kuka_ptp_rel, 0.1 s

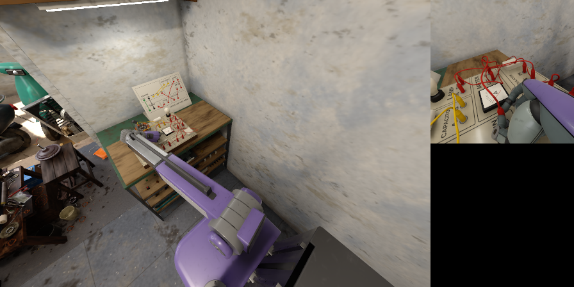R joints -9 80 261 -52 -85 165, 829 -58 931, 60 -40 -69, -64 -76 -12, 0, tips 18 37 104, 19 58 104, 7 33 70, -8 29 64, -17 31 56. Torso joints 697. Base. Head -42 50. Camera 14 120 1673, 48 -43 -76, -67 -74 0

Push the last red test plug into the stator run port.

PTP_REL {A1 0.03, A2 -0.08, A3 0.6, A4 -0.01, A5 0.07, A6 0.05}
GRIP(0.1)
SET_thumb({thumb_x -0.6, thumb_y 2.5, thumb_z -1.5})
SET_index({index_x -0.1, index_y -1.6, index_z -1.3})
